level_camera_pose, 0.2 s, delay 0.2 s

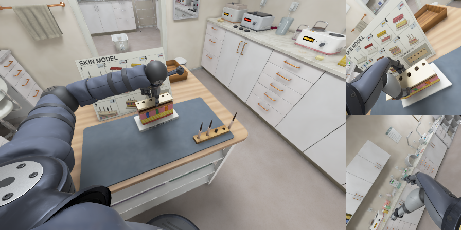R 567 36 17, 59 0 81, 80 11 -59, 96, tips 15 -12 123, 21 106 124, 4 106 125, -13 107 122, -28 104 102. L -89 413 493, 0 100 0, 46 0 -89, 48, tips 14 -14 124, 23 -76 125, 6 -77 125, -10 -43 56, -22 -42 51. Base. Head 25 47. Camera 559, 0 73 69, 100 0 0
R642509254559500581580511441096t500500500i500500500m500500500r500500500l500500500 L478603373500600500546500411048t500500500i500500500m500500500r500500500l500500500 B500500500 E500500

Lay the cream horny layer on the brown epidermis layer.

L478605374499600501546501411033t502468492i499517497m500517495l501501500 E499500
